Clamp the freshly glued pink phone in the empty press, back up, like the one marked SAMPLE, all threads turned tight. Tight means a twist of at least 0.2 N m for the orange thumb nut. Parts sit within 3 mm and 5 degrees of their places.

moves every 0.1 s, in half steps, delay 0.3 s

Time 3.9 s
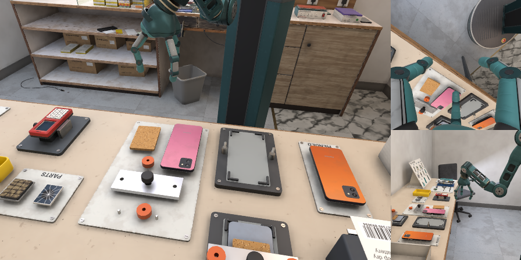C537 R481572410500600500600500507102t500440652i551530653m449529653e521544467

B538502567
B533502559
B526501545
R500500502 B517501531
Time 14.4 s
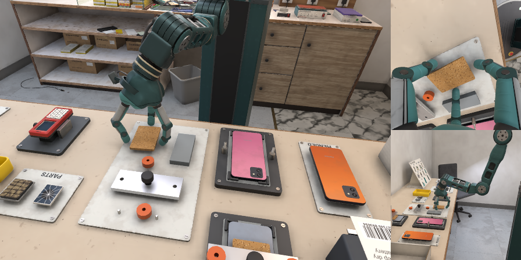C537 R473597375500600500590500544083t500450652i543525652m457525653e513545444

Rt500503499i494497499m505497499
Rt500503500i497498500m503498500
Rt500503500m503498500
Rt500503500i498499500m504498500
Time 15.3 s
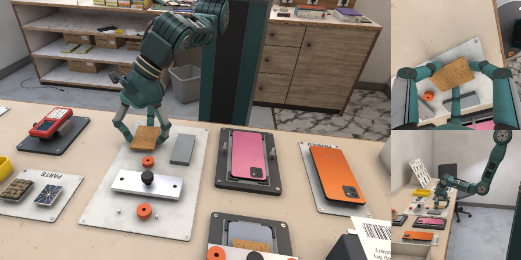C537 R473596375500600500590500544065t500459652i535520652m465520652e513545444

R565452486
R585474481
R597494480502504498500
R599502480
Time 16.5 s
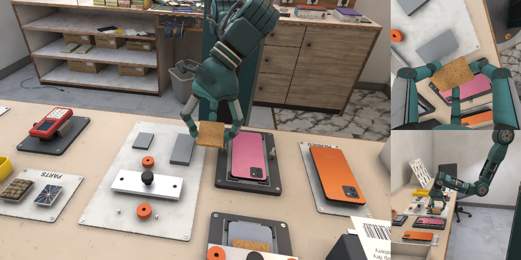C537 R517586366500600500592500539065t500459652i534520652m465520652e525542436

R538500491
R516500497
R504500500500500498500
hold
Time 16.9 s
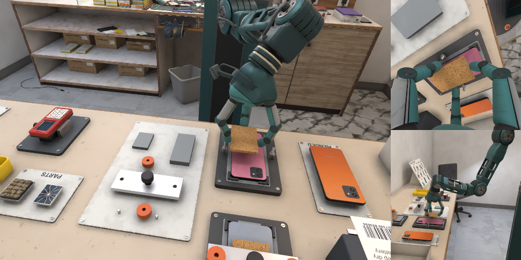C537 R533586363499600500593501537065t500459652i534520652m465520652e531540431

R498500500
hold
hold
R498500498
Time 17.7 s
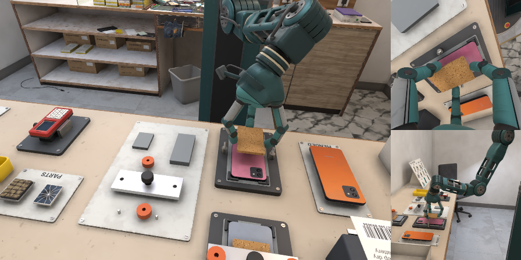C537 R534586362500600500593500537065t500459652i534520652m465520652e531540431

R502526502
R502532502
R500528502500498500500
R500522502
R500518500
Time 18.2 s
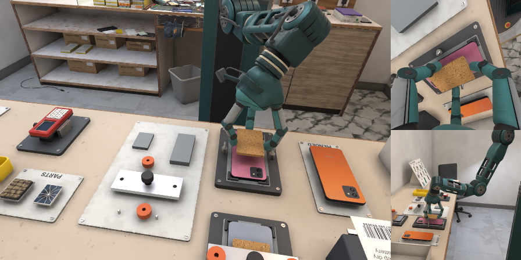C537 R534589363500600500593500537065t500459652i534520652m465520652e531540432

hold
hold
hold
Rt500502500i499500500m502498500
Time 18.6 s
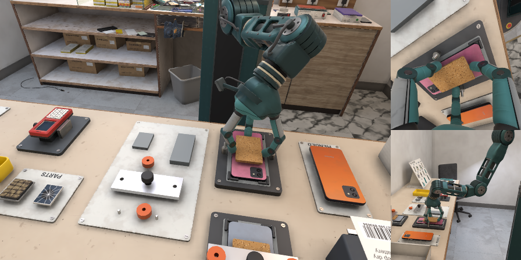C537 R534594363500600500592500538064t500459652i534520652m465520652e530540432

Rt500501500m501500500
Rt500499500i501501500m499501500
Rt500498500i502501500m498501500
Rt500498500i503502500m498501500
R500502500t500497500i503502500m497502500
Rt500495500i508505500m493504500
Rt500496500i508505500m492504500
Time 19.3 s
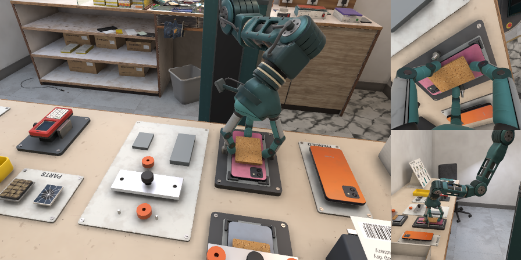C537 R534594363500600500592500538068t500456652i535520652m464521652e530541432

Ri508505500m493504500
Rm498501501
R500484500i505503501m501500500
R500456500m502499500
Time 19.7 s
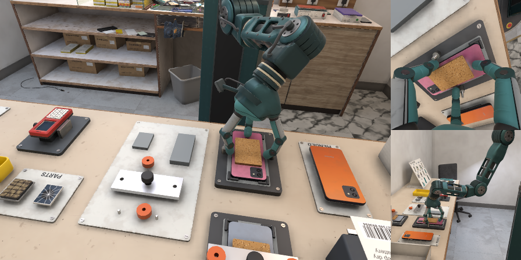C537 R534594363500600500592500538081t500452652i542524652m457525652e530541432

R486432491500496500500i499499501
R459428478500490500500i496498500
R429446465500484500500
R410474455500478500500
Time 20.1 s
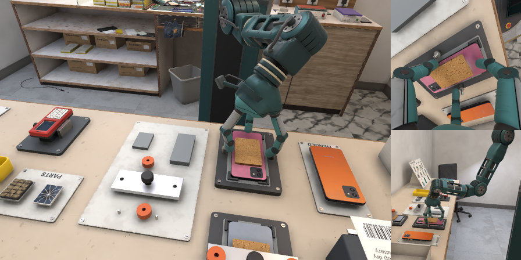C537 R534588363500600500592500538084t500452652i546527653m457525652e530540431

R400494448500472500500
R396500448500470500500
R396500450498472500500
R396500448498472502500
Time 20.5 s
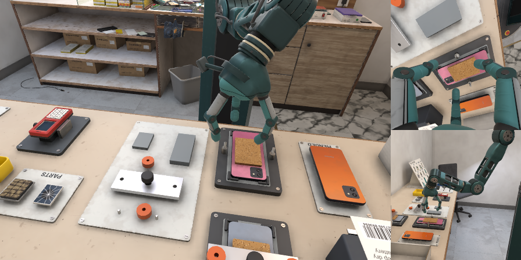C537 R516579354500600501585499552081t500452652i543525653m458524652e525538426

R398500448498472502500
R400500448500472500500
R410500455498474500500
R429500465498480500500
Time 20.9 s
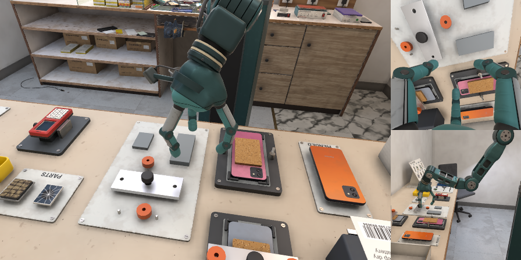C537 R498579345500600501575500566081t500452652i542525653m458524652e515535419

R457500480498488502500
R482500491
hold
hold
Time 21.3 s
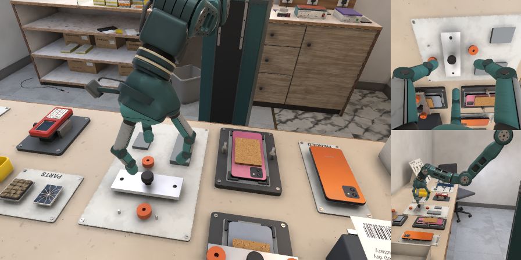C537 R481579336501600501563499578081t500452652i542525653m458524652e507529413

hold
R500500500
hold
R502500500
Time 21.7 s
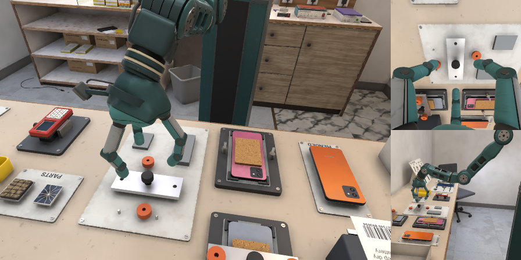C537 R480579336500600500562500578081t500452652i542525653m458524652e507529413

hold
hold
hold
R498522502t500503500i498499500m502499500
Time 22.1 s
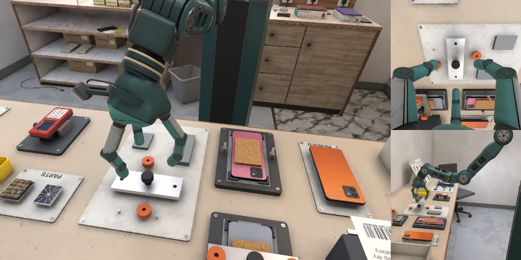C537 R480579336500600500562500578081t500452652i542525653m458524652e508529413

R498546502t500508500i493496500m507496500
R498554502t500512500i490494500m510494500
R498544498500498500500t500512500i490494500m510494500
R498534498t500512500i489494500m510494500
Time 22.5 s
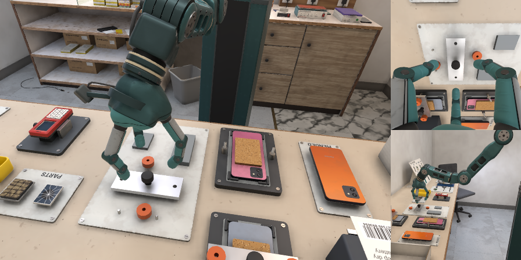C537 R480585336500600500562500578071t500457653i539522653m462522652e508530413

R500524500t500507500i490494500m510494500
Rt500505500i495497500m504498500
Rt500503500i496498500m504497500
R500500500t500504499i496498499m504498499
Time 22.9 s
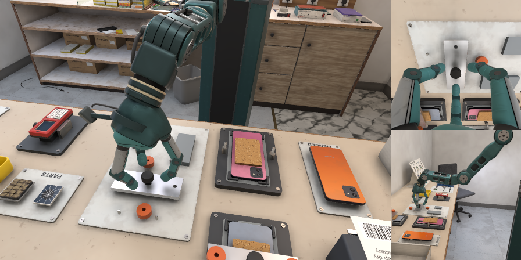C537 R480591336500600500562500579046t500470653i527516653m472516652e507529413

Rt500501500i498499500m502499500
Rt500503499i495497498m504498499
Rt500501500i498499500m501499500
Rt500504500i496498500m503498500
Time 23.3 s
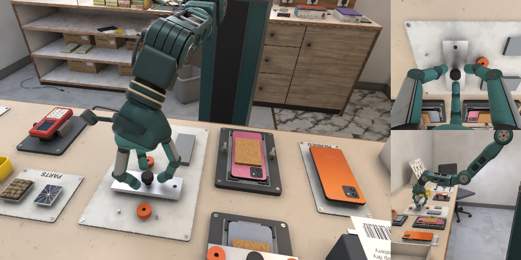C537 R480592336500600500562500579037t500473652i523513652m477513652e507530413

Rm503498501
Rt500504500i497498500
Rt500504500i496498500m504498500
Rt500504501m505497500
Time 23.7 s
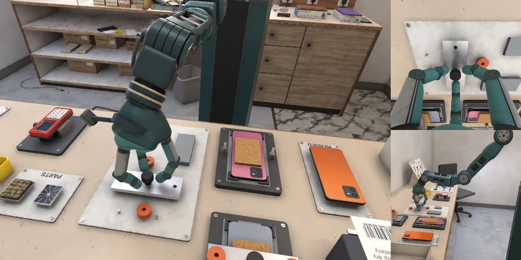C537 R480592336500600500562500579029t500477652i519511652m480512652e507530413

Rt500504501i496498501m505497500
Rt500502500i496498500m502499500
R500500500t500499499i496497500m500500499
Rt500510495i489494494m513493493
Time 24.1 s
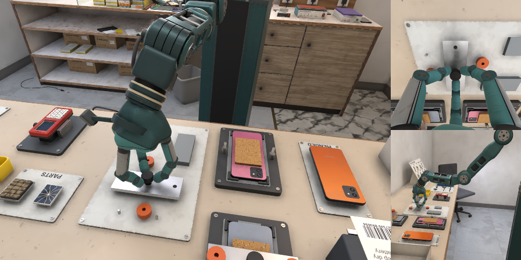C537 R480592336500600500562500579021t500481653i515509653m483510653e507530413

Rt500521490i478487485m525486485
R500498498t500522489i476486483m527484483
R500482500m526485483
R504464502
R522448509
R543446520
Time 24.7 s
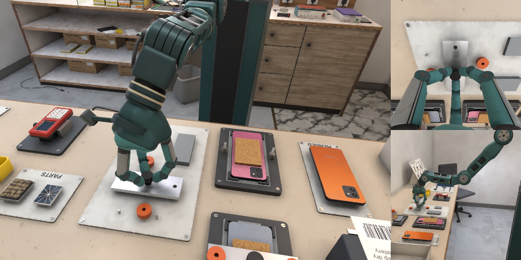C537 R480592336500600500562500579017t500483652i513508652m485509652e507530413

R567464530t500523487i474485480m528483480
R581484537t500526485i471483477m531482477
R589498541t500528483i469482474m533480473
R587500539m533480473
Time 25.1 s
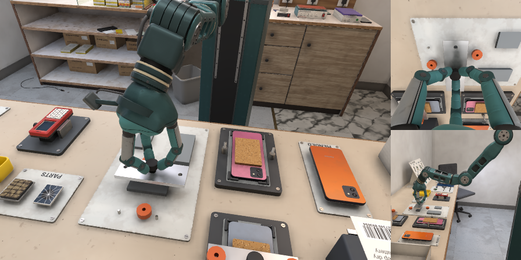C537 R485582338500600500562500579016t500483652i513508652m485509652e511533417

R587502539
R589500539
R589500541
R587500541
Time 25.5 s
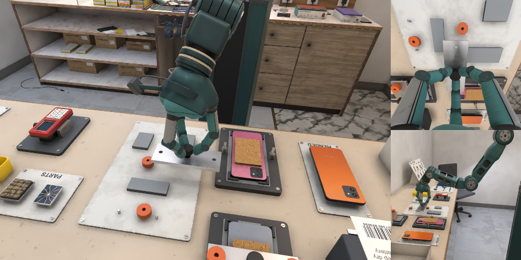C537 R505581347499600500562501579016t500483652i513507652m485509652e519538426

R585500539
R579500535
R563500528
R545500520m533480473
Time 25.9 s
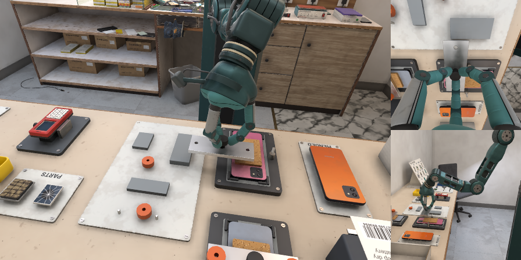C537 R521581354499600500562501579016t500483652i513507652m485509652e525541432

R524500511m533480473
R508500504m533479473
Rm533479473
Rm533479473
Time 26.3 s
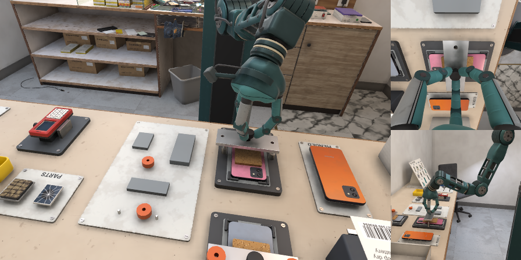C537 R533581360499600500562500579016t500483652i513507652m485509652e528542435

R500500500500500498500m533479473
R502510502498500498500m533479473
R502520502496500498500m533479473
R500524502496498498500m533479473
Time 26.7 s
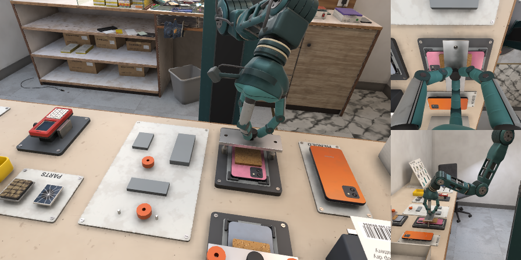C537 R533582360500600500562500579016t500483652i513507652m485509652e528542435

R500520502496498498500m533479473
R500516502m533479473
R500514500m533479473
R500510500i469482474m532479473
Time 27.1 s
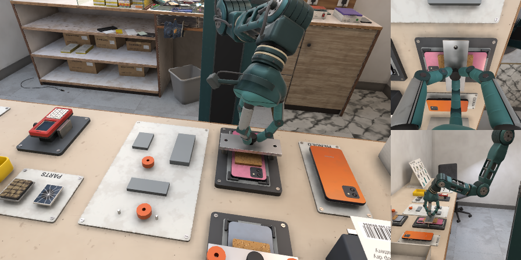C537 R534586360502600498561501579016t500483652i513507652m485509652e527543438

R500508500m532479473
Rm532479473
Rm532479474
Rm532479474
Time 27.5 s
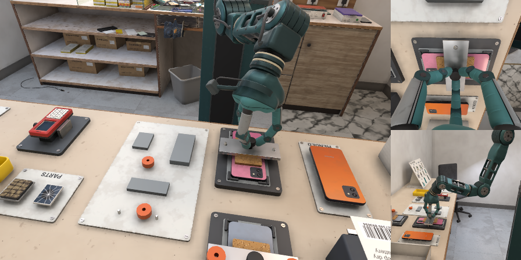C537 R534588360502600497561501579016t500483652i513507652m485509652e527543439

Rm532479474
Rt500521489i476485483m526483482
Rt500508497i491495495m509494495
Rt500499500i501500500m499500500
Rt500499500
Rt500498500i501501500m499501500
Ri501501500m499501500
Rt500495500i506503500m495503500
Rt500492500i508505500m494504500
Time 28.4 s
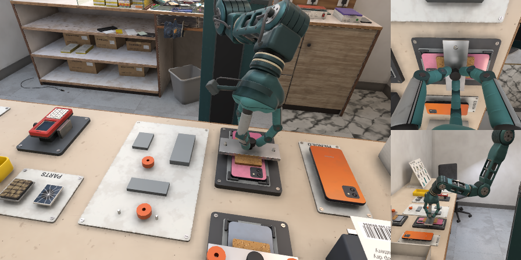C537 R534588360502600497561501579021t500480653i515509652m483510653e527543439

Rt500495500
hold
R498494500
R494470498
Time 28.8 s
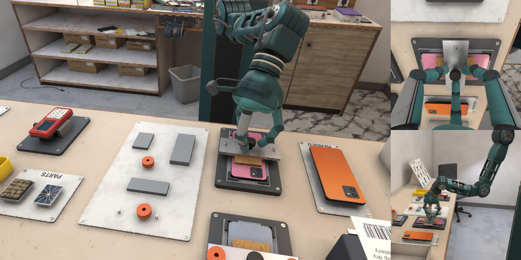C537 R534589360502600497561501579035t500473653i522513652m478513653e527543439

R480446495
R444452490
R406476487
R383498482502500502500
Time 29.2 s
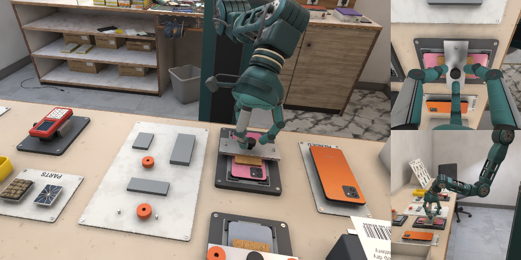C537 R531581360502600497561501579037t500473653i523513652m476514653e527543437

R379506480
R379510480502500502500
R381510480
R383510482502500502500
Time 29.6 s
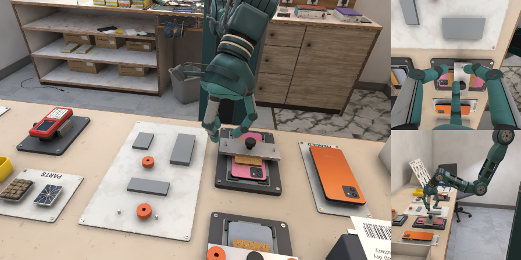C537 R508581356501600498561501579037t500473653i523513652m476514653e521542435

R389510482
R407508485
R430506489500500502500
R462502495
